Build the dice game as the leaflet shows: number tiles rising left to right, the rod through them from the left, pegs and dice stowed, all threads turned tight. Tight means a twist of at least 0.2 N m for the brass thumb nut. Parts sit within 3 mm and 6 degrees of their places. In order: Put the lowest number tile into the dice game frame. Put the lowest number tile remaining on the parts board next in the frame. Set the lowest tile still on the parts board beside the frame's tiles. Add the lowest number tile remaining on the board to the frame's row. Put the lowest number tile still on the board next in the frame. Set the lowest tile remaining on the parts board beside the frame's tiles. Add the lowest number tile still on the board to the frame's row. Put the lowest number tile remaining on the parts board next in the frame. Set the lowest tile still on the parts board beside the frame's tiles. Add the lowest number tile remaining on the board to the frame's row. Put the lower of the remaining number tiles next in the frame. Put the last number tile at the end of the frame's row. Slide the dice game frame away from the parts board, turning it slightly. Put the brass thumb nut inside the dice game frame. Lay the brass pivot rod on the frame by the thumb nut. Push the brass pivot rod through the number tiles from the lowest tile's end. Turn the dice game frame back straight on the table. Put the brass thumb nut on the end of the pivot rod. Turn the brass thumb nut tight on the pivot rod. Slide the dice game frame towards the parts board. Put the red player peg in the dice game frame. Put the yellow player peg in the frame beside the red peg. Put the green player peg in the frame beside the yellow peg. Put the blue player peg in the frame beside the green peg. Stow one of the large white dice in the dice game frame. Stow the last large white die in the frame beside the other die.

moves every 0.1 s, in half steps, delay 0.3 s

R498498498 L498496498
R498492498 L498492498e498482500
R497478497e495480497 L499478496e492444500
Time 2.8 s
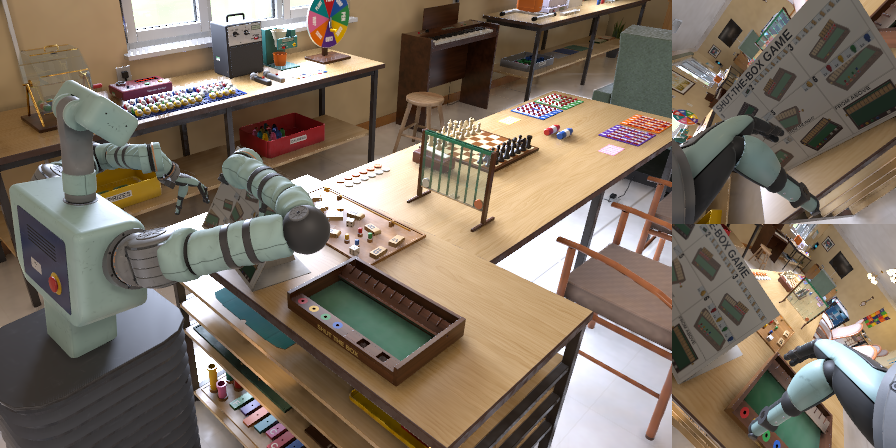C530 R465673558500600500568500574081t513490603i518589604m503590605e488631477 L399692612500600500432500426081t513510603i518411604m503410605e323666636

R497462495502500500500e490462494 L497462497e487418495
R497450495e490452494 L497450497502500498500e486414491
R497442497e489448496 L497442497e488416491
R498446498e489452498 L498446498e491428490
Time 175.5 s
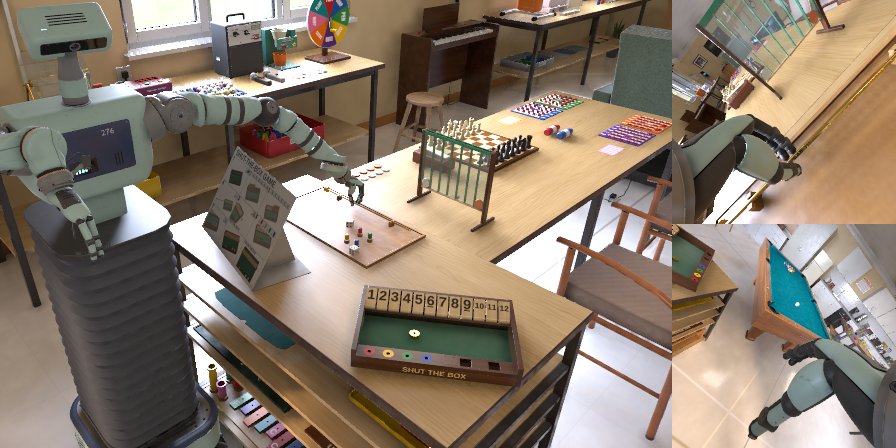C530 R381646485500600500568500427081t513490603i520589604m505590605e295602474 L520734700500600500426500432014t513475605i520449606m506448606e447642675

L498498498
hold
hold
Lt500498500i500502500m500503499
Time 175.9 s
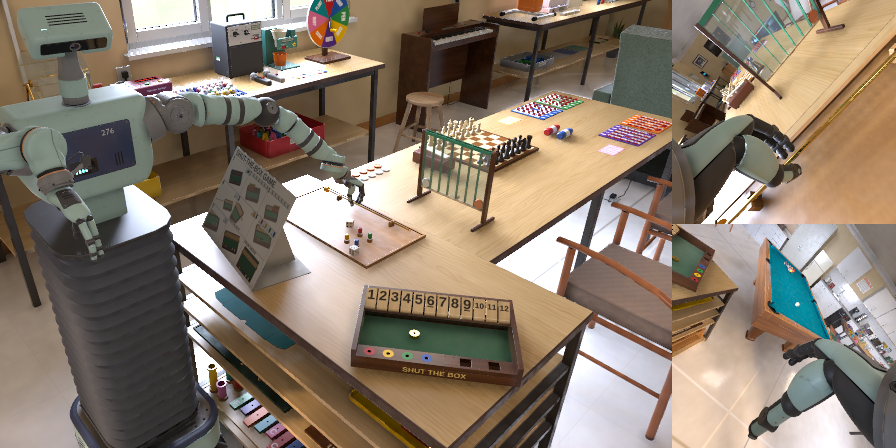C530 R381646485500600500568500427081t513490603i520589604m505590605e295602474 L520734700500600500426500432016t513475604i520446605m505446606e447642675

Lt500496500i500504500m500506499
Li500504500m500505500
Lt500496500i500504500m500504500
Lt500496500i500505500m500504500
Li500505500m500505500
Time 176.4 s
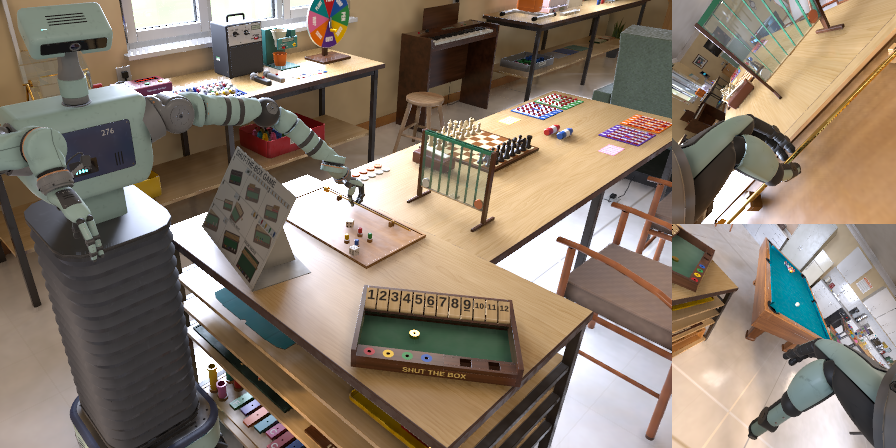C530 R381646485500600500568500427081t513490603i520589604m505590605e295602474 L520734700500600500426500432010t513472604i520449605m505450605e447643675

Lt500496500i500505500
Lt500499500i500502500m500501500
Lt500495498i499502499m500501498
Lm500502498
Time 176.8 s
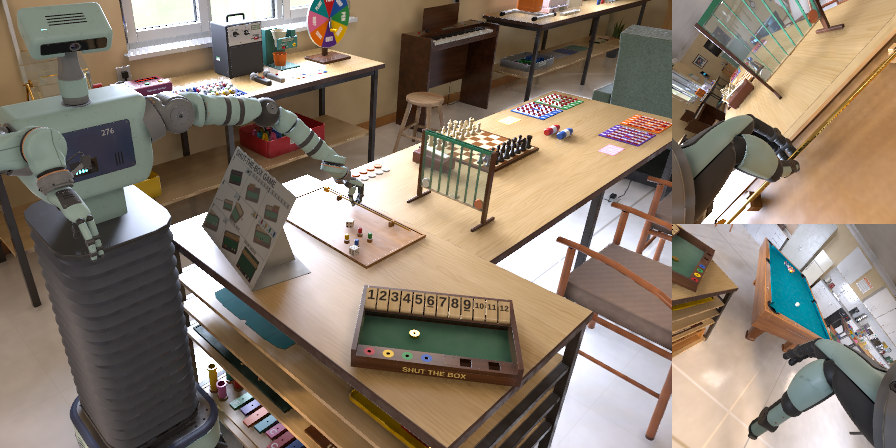C530 R381646485500600500568500427081t513490603i520589604m505590605e295602474 L520734700500600500426500432003t513470605i520454606m505454606e447643675

Lt501493498i499503499m500504499
L496492501
L496490501
hold
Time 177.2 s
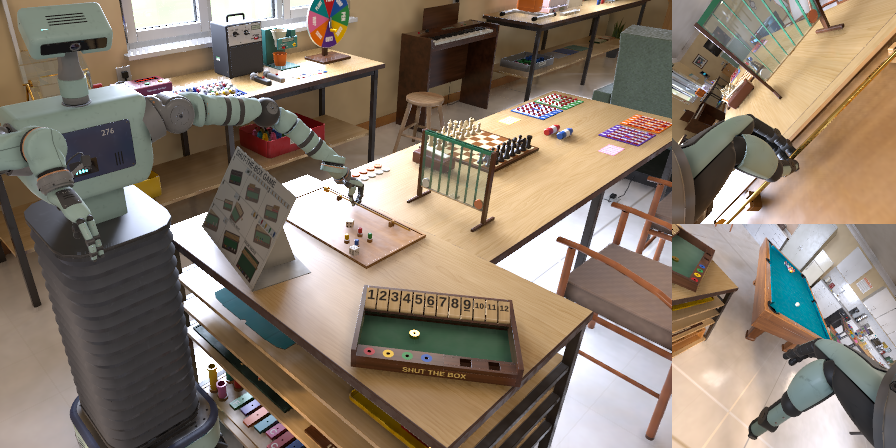C530 R381646485500600500568500427081t513490603i520589604m505590605e295602474 L520735700500600500426500432002t513469604i520454605m505454605e447643675

hold
hold
L498496500t500497499i500502499m500502499
L498498500t500499500i499500500m500501500
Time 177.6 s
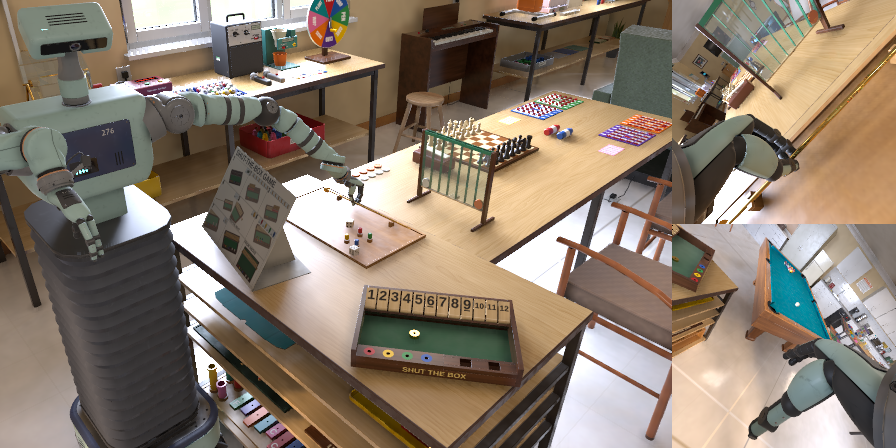C530 R381646485500600500568500427081t513490603i520589604m505590605e295602474 L520734700500600500426500432001t513468604i520454606m506455606e447642676

L498498498t500501500i500499500m500499500
Lt500501500i500498500m500498500
Lt500502500i500497500m500497500
Lt500503500i500497500m500497500
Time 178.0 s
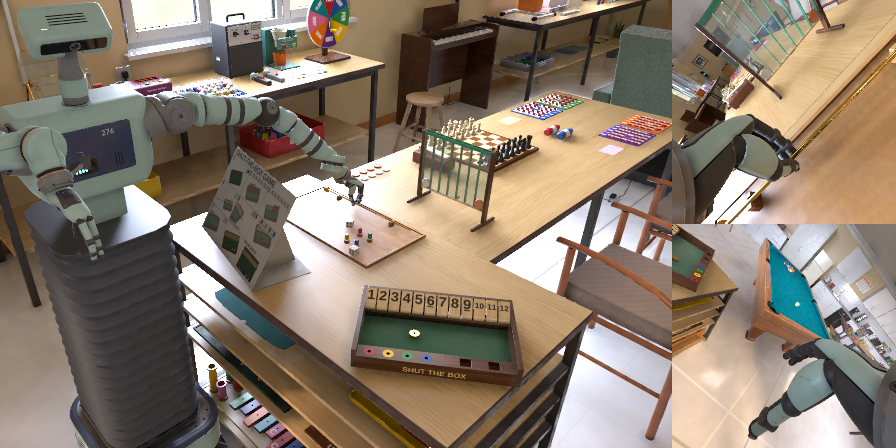C530 R381646485500600500568500427081t513490603i520589604m505590605e295602474 L520734700500600500426500432003t513469605i520454606m506454606e447643675

Lt500506500i500494500m500493500
Lt500504500m500495499
L496494501t500502500
hold
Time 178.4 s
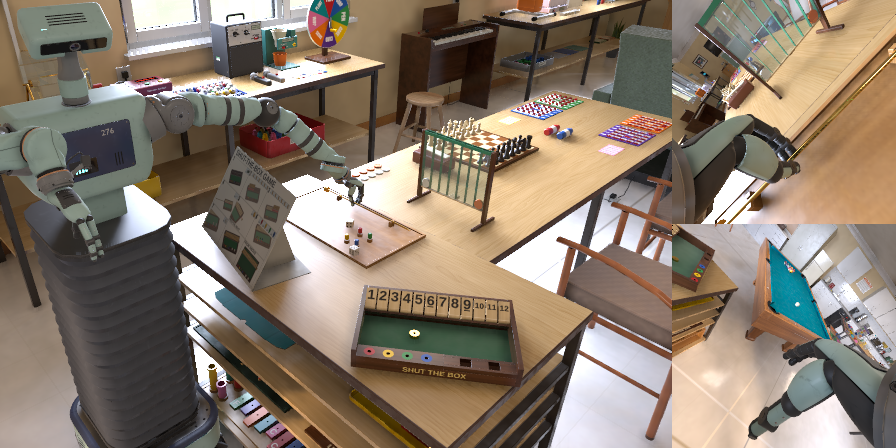C530 R381646485500600500568500427081t513490603i520589604m505590605e295602474 L520734700500600500426500432009t513472605i520451606m506451606e447643675

L498494500
hold
hold
Lt500496500i500504500m500503500
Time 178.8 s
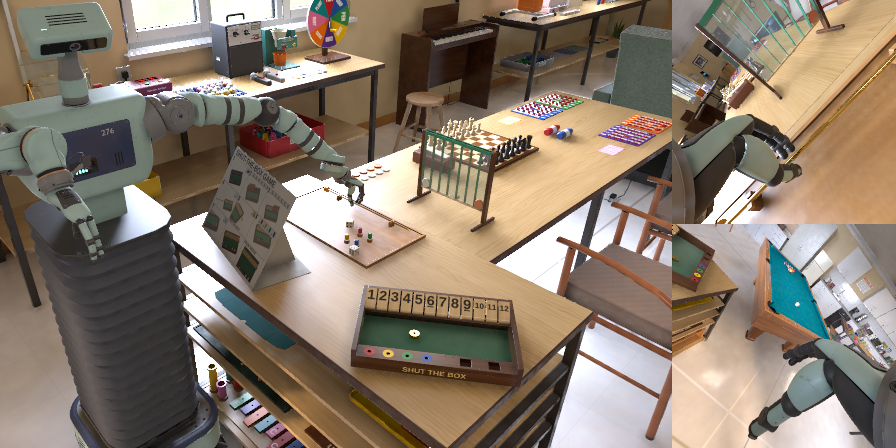C530 R381646485500600500568500427081t513490603i520589604m505590605e295602474 L520734700500600500426500432016t512475605i520446606m506447605e447642676

Lt500494500i500506500m500505500
Lt500494500i500506500m500505500
Lt500494500i500507500m500505500
Lt500498500i500507500m500505500
Lt500500499i500505499m500505500
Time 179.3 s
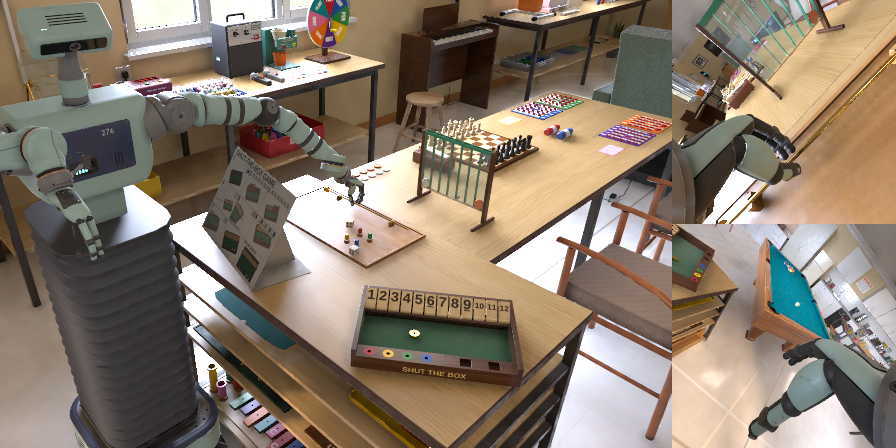C530 R381646485500600500568500427081t513490603i520589604m505590605e295602474 L520734700500600500426500432010t513472605i520449606m506449605e447642675

Lt500496498m500501499
Lt501490497i499504498m499501498
Li499503499
L496492499t501491498
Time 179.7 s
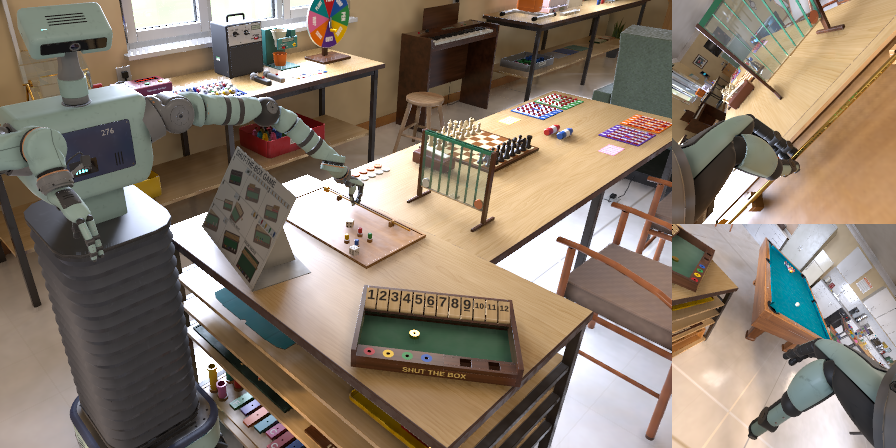C530 R381646485500600500568500427081t513490603i520589604m505590605e295602474 L520734700500600500426500432003t512471605i521455606m506454606e447642675

L496490499m500501500
hold
hold
hold
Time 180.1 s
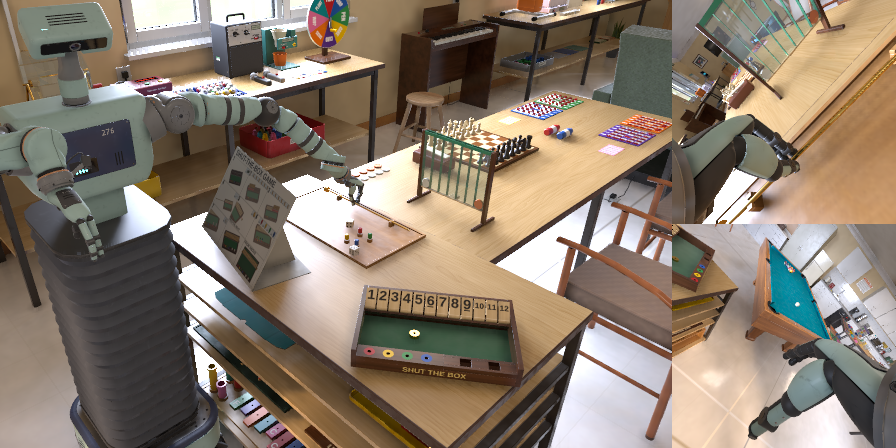C530 R381646485500600500568500427081t513490603i520589604m505590605e295602474 L520734700500600500426500432002t513470605i521456606m505454604e447642676

L496496499t500496499i499502500m500501500
L496498499t500501500i500499500m500500499
Li500499500m500499500
L498496500t500502500i500499500m500498500
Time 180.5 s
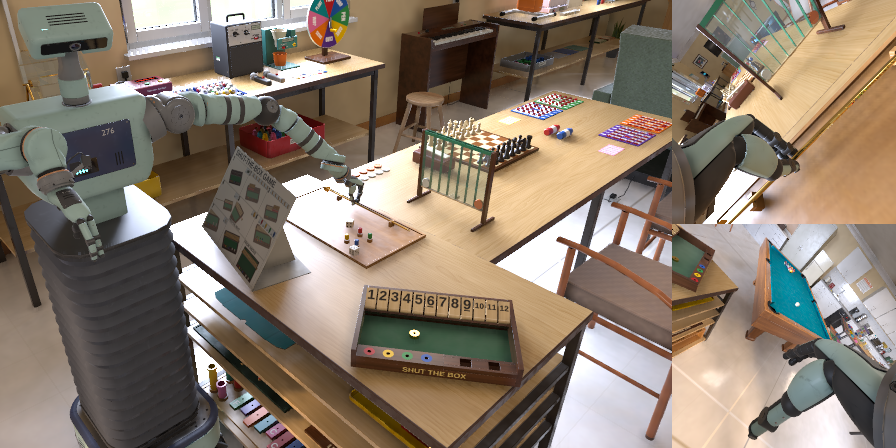C530 R381646485500600500568500427081t513490603i520589604m505590605e295602474 L520733700500600500426500432002t513470605i521455606m505454605e447641676

Lt500502500i499499500m500498500
Lt500503500i499498500m500497500
Lt500506499i499491499m500493500
Lt500503499i500492499m500495500
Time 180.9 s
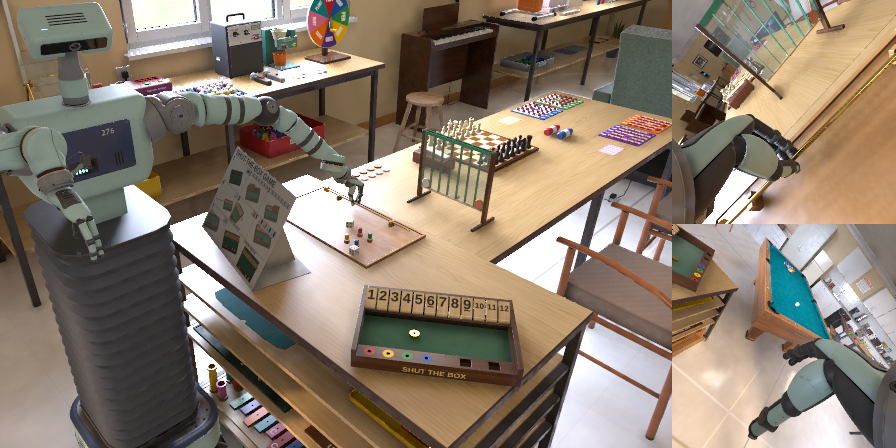C530 R381646485500600500568500427081t513490603i520589604m505590605e295602474 L520734700500600500426500432005t512471605i521453607m505453605e447642676

L498498498i500495499
L498500498
hold
hold
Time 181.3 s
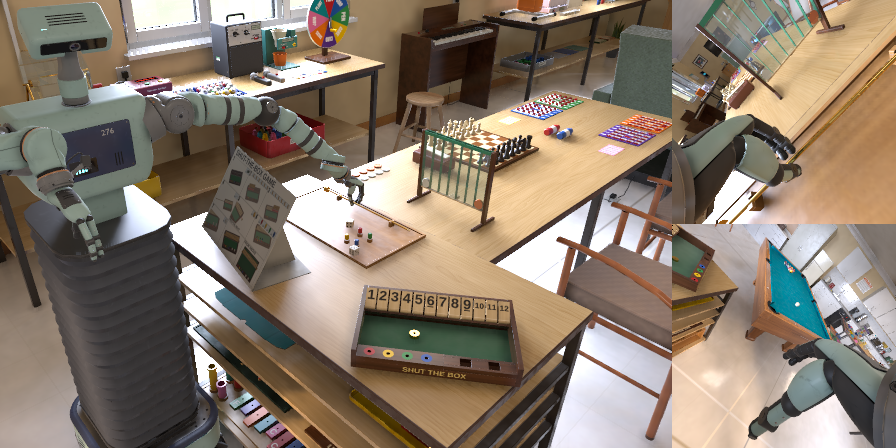C530 R381646485500600500568500427081t513490603i520589604m505590605e295602474 L520734700500600500426500432016t512475604i519447606m505447605e447642676

hold
L496496501t500496500i500505500m500504500
hold
Lt500496500i500505500m500504500
Lt500496500i500505500m500504500
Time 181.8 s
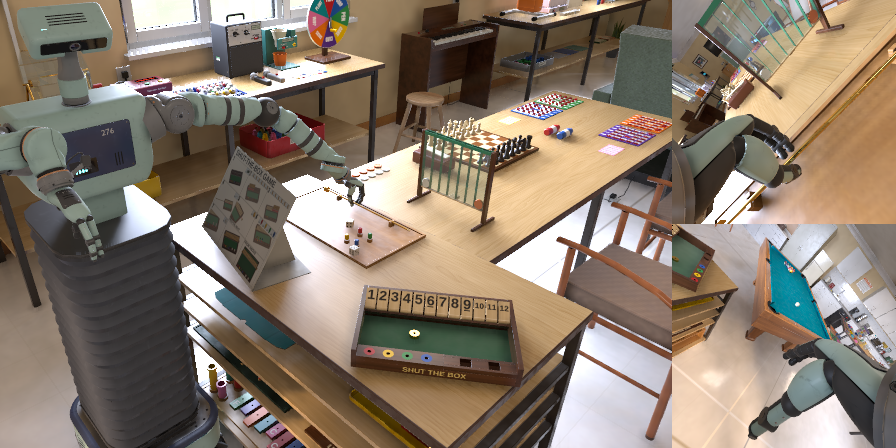C530 R381646485500600500568500427081t513490603i520589604m505590605e295602474 L520734700500600500426500432016t512475604i520446605m505446605e447643675

Li500505500m500504500
Lt500497500i500506500m500505500
Lt500501500m500505500
Lt500499500i500502499m500501500
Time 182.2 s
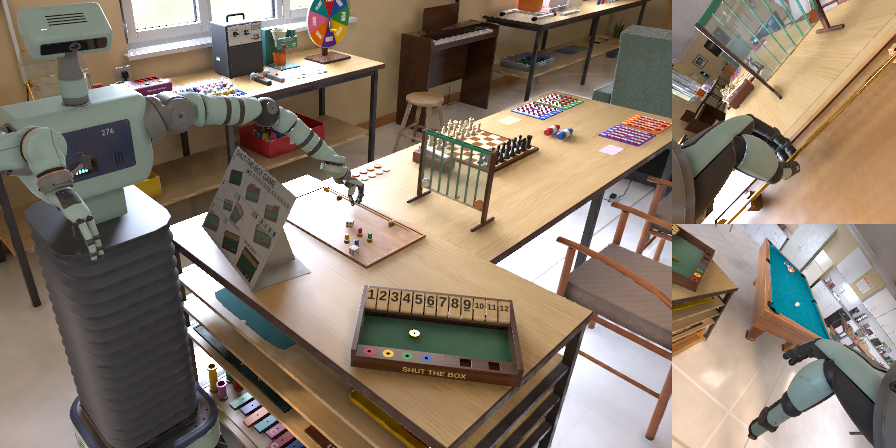C530 R381646485500600500568500427081t513490603i520589604m505590605e295602474 L520734700500600500426500432006t513470604i520453606m505452605e447643675

Lt501495498i499504498
Lt501493498m500501498
L498494498m500502499
L498490498i499504499
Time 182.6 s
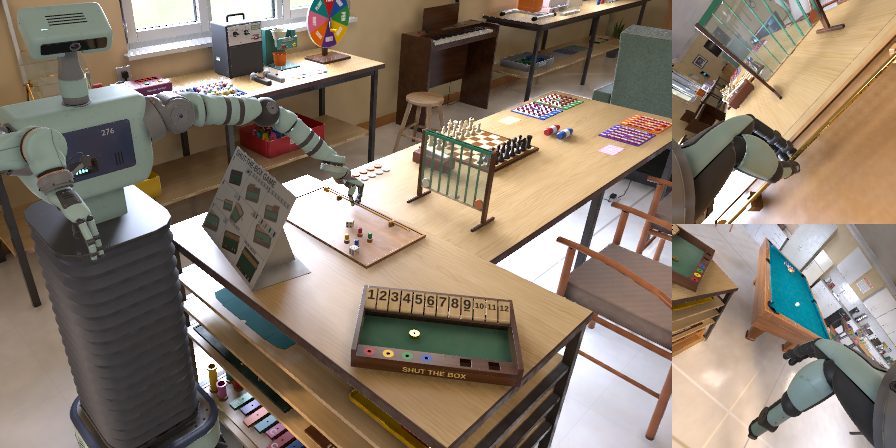C530 R381646485500600500568500427081t513490603i520589604m505590605e295602474 L520734701500600500426500432003t513471605i520455606m505454606e447642675

hold
hold
hold
L496480501
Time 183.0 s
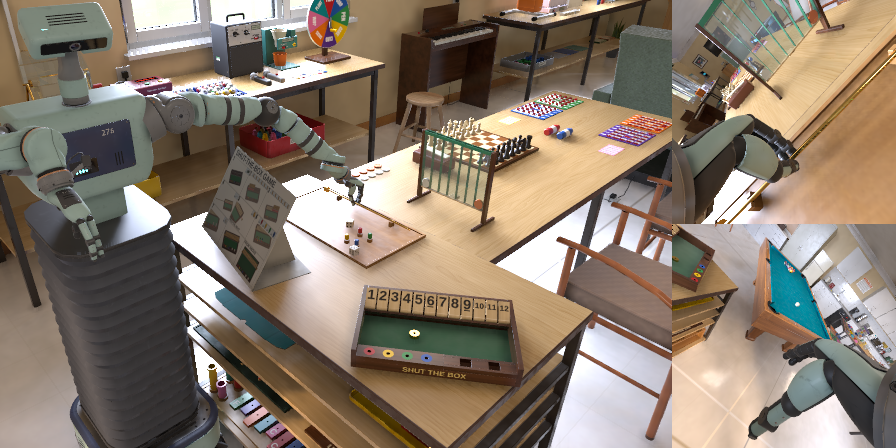C530 R381646485500600500568500427081t513490603i520589604m505590605e295602474 L520734700500600500426500432002t513469604i520455606m506454605e447642675

L496462501
L496442501
L496428499
L496428499
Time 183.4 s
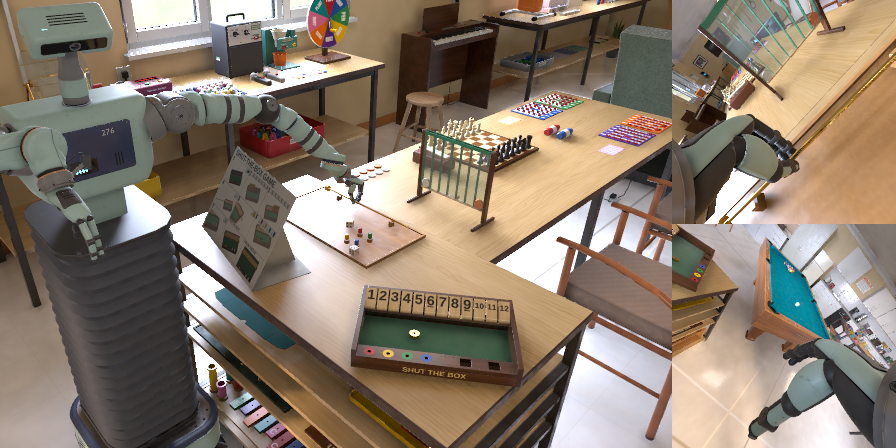C530 R381646485500600500568500427081t513490603i520589604m505590605e295602474 L520732700500600500426500432002t513469604i520455606m506454605e447640676

L496436499
L498450498m499503498
L498466500
L498480500
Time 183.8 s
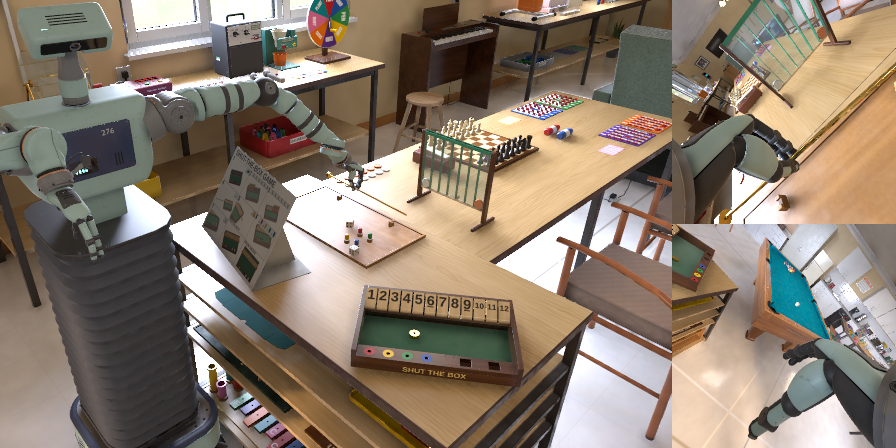C530 R381646485500600500568500427081t513490603i520589604m505590605e295602474 L520718701501600500426501432002t513469604i520456606m506454606e446627678

hold
hold
hold
B502500500
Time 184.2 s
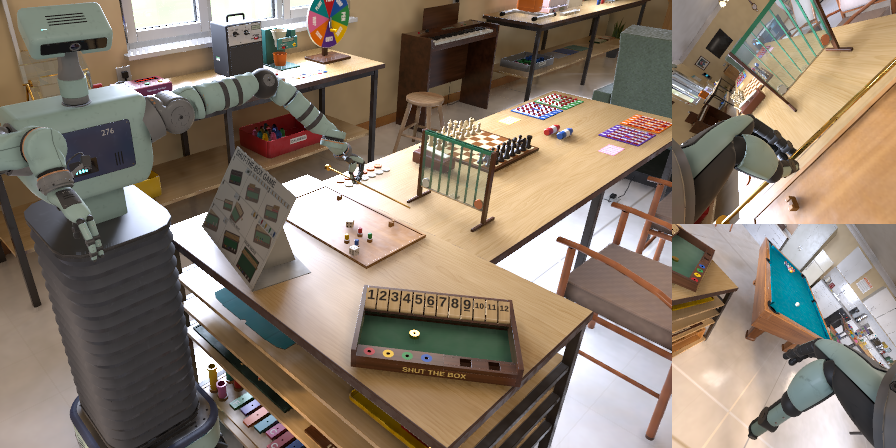C530 R381646485500600500568500427081t513490603i520589604m505590605e295602474 L520712700500600500426500432001t513469604i520456606m505455605e446621678

B510500500
L498496498 B520500500
B530501500
B540501500
